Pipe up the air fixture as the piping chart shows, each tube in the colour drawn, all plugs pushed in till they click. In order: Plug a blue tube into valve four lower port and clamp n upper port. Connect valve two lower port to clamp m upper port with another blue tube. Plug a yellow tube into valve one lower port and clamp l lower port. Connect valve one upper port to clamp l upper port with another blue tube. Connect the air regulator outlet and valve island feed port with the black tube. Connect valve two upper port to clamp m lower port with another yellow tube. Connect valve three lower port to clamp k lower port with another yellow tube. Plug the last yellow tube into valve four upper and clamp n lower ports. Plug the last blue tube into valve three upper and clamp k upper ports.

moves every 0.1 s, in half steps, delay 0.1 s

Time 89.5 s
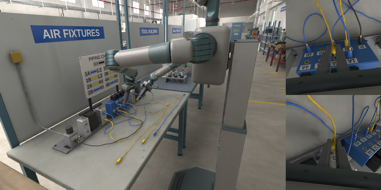C520 R479641607439568460466432435013e595553642 L454627560471595515452500412013e459527473

hold
hold
hold
hold
hold
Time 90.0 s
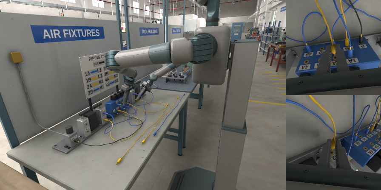C520 R478641608439568460466432435013e594553641 L453627560471594516452500412013e459528473

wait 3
R496496502 L494496501
R491496506e485502497 L489496505
R488496506 L485496507498500499500
R485496507 L484498508
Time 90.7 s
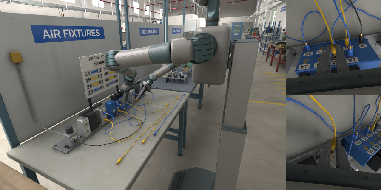C520 R477641608439568460466432435013e593553641 L452627561471594516452500412013e459528473

R481498509502500501500 L478498509
R476496509 L477498511
R471496513e480528483 L469498515502500501500
R464498516 L467498515
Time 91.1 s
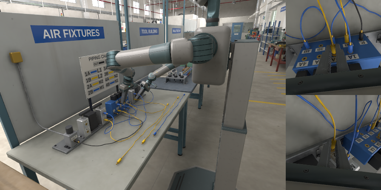C520 R475641610439568460467432435013e591554640 L449627562472595515452499412013e460528475

R468498514 L469500515
hold
L477500511
R481498509 L480500510
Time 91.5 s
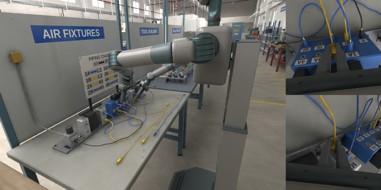C520 R473641611441569458467432435013e589557638 L448627563473595513453499412013e461529476

R493498502 L492500504
R505498496 L504500498
R508496493 L506498495
hold
